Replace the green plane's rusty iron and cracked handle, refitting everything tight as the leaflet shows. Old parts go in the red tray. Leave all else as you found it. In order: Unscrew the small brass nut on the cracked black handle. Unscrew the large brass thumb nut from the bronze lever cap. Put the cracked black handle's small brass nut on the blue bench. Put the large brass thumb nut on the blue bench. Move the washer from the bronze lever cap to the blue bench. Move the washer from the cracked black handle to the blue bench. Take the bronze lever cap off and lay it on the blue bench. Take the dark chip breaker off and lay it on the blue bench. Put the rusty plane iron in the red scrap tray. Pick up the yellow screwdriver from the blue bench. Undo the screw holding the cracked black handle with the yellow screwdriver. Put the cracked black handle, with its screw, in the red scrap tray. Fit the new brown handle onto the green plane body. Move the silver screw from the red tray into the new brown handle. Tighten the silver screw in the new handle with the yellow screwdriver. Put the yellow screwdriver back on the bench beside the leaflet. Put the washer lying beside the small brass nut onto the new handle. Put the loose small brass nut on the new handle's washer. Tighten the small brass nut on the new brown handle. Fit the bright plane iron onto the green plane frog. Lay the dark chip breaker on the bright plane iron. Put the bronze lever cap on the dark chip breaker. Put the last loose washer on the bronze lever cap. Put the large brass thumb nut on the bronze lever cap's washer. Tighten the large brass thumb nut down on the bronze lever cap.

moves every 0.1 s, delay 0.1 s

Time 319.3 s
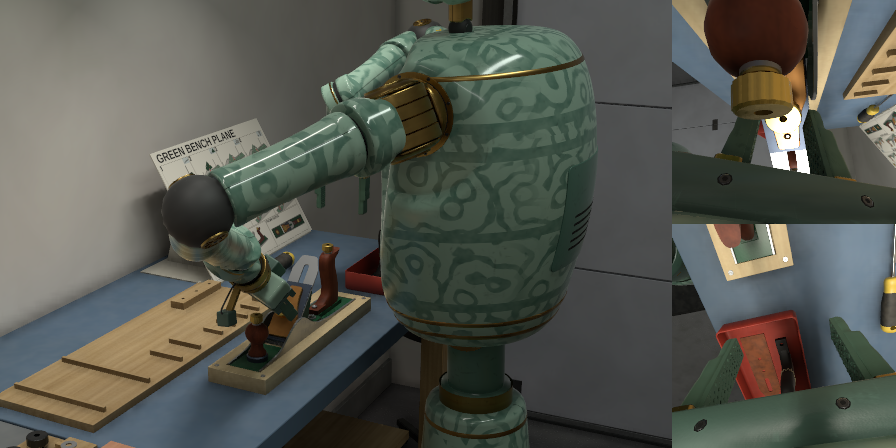C517 R504641718500600500411500545080e559564767 L478666651533570563422483561038e466590549

L502504498481461468500e485494525
L502504498481461468500e485493526
L504504499482464469462e485493527
L503504498493488493500e492505519
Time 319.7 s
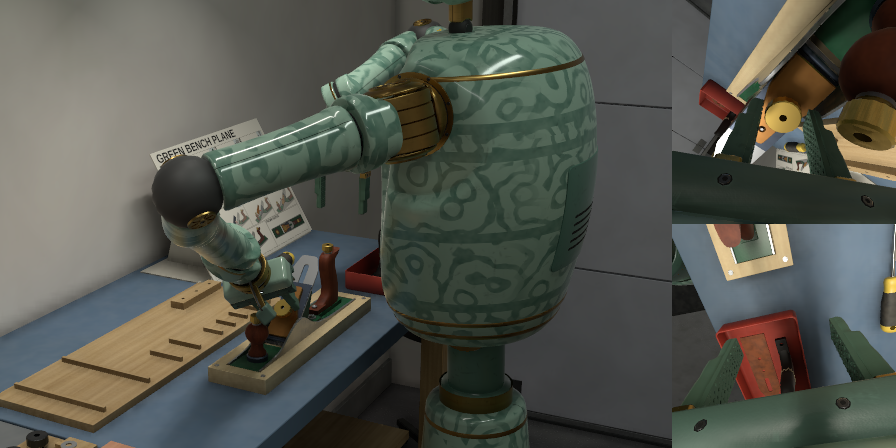C517 R504641718500600500411500545080e559564767 L478666651534570563408540504038e463585552

L502504498507520522500
L502505498515539539500
L501505498517543543500
L501505498518543543500
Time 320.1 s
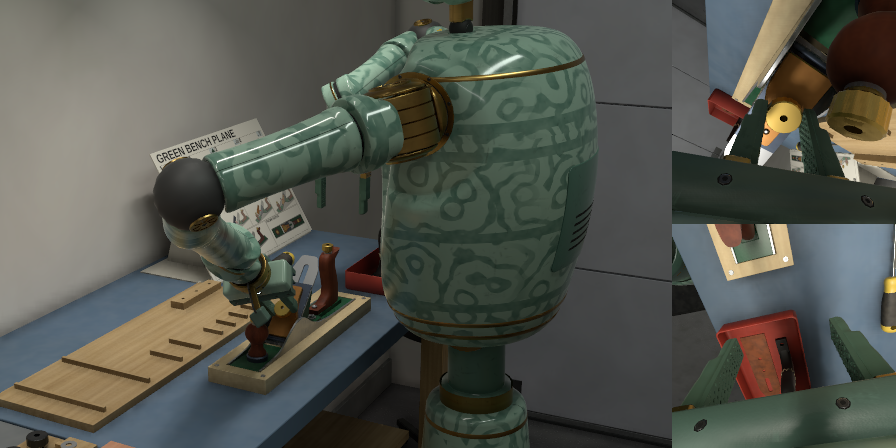C517 R504641718500600500411500545080e559564767 L478666651534570563406518530030e463586552

L501505498517541541500
L502504498512528529500
L502504498505513515500
hold
